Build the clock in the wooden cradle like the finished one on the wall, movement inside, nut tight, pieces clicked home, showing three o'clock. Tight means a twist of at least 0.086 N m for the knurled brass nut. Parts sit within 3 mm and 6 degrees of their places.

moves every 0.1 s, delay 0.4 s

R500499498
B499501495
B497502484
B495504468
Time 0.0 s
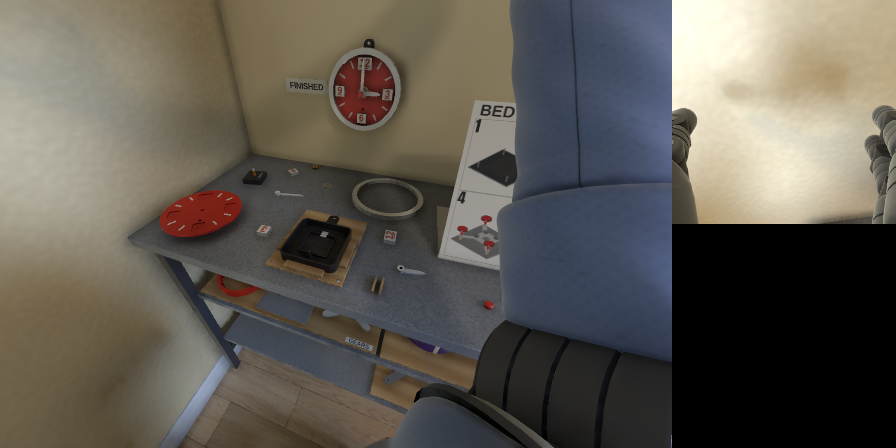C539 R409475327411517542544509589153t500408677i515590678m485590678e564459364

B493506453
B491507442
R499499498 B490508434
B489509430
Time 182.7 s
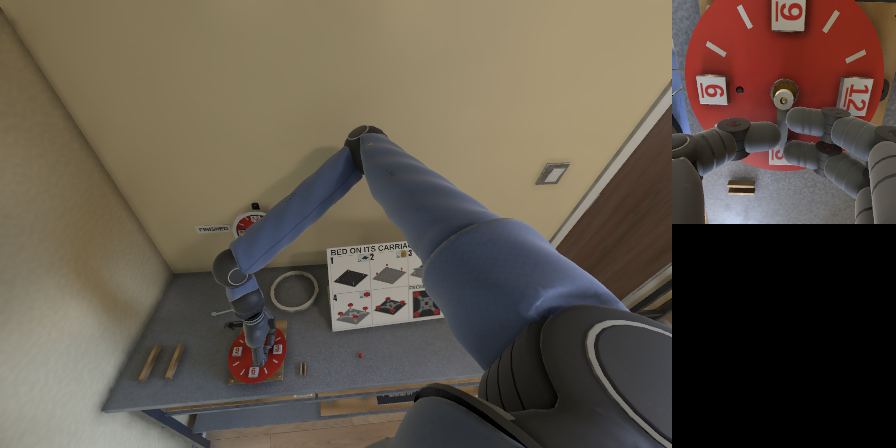C539 R446694337500600500494500600003t500486659i515511660m485511660e520559397

hold
R499500498
hold
R500499498
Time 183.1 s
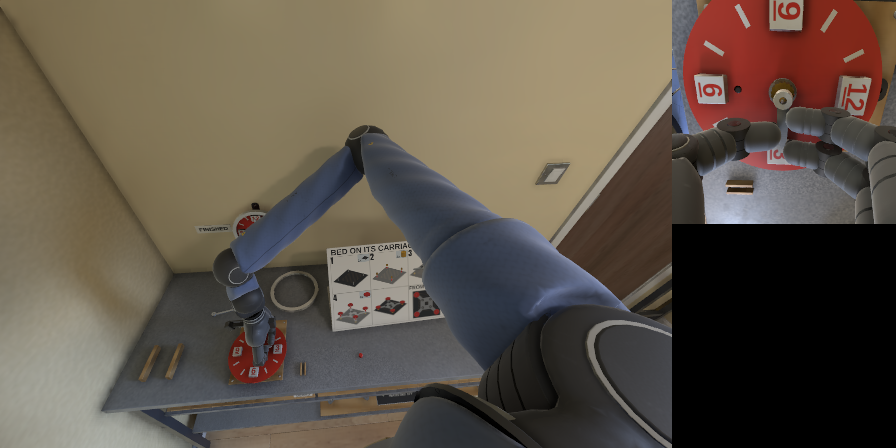C539 R446694337500600500494501600003t500486659i515511660m485511660e521559397

R501499498
hold
hold
R500499499
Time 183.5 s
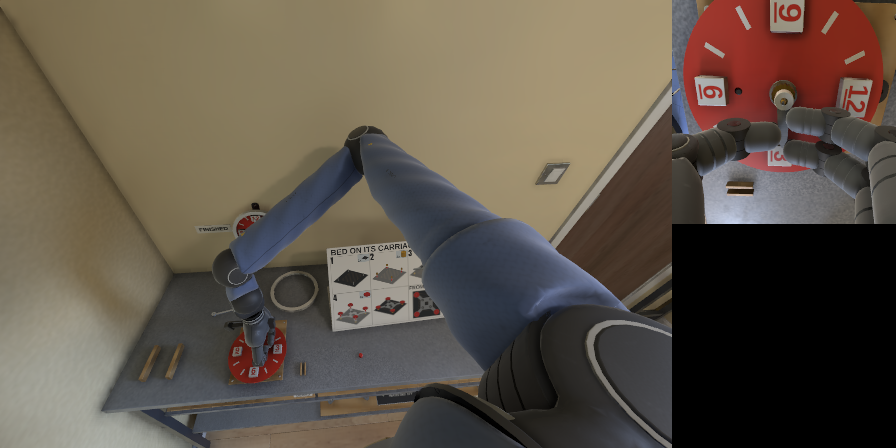C539 R446695337500600500494500600002t500486658i515511660m485511661e520559397

hold
R499500500
R499500499
hold
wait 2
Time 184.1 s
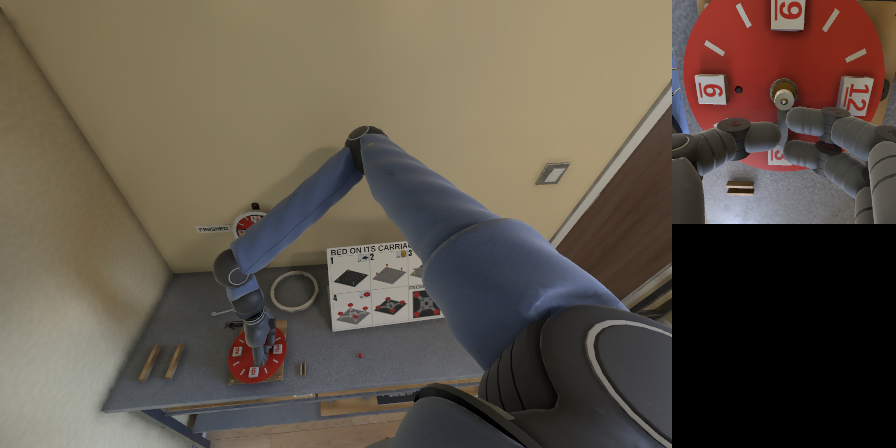C539 R446695337500600500494500600002t500486658i515511660m485511661e521559397

hold
hold
R499499498m500497498
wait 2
R500499498
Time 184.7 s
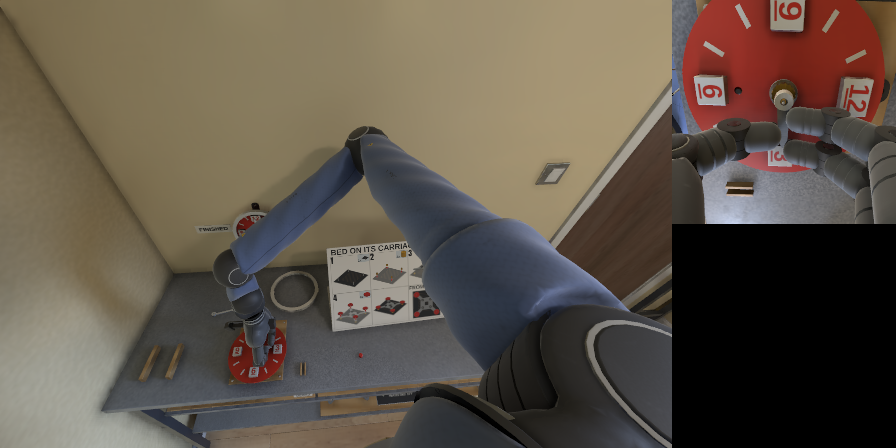C539 R446695337500600500494500600002t500486658i515511660m485511661e520559397

R501499498
R501499499
R501499500
R500499500
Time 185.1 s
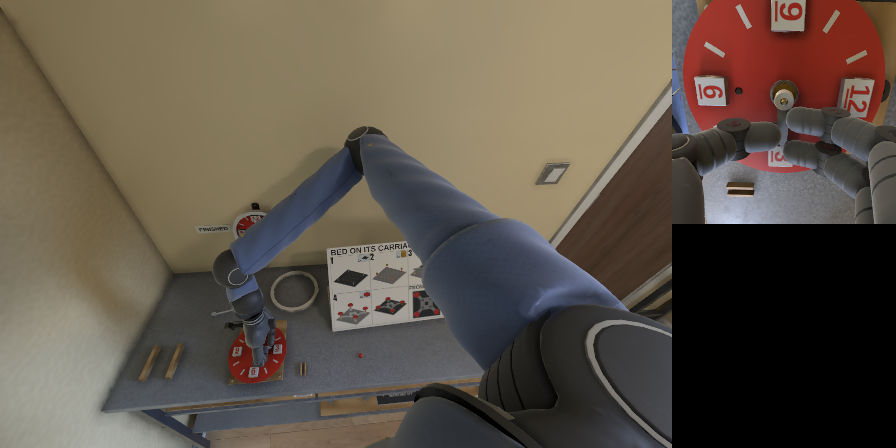C539 R446695337500600500494500600002t500486658i515511660m485510660e520559397

R499499500
R498499500
hold
R498499498
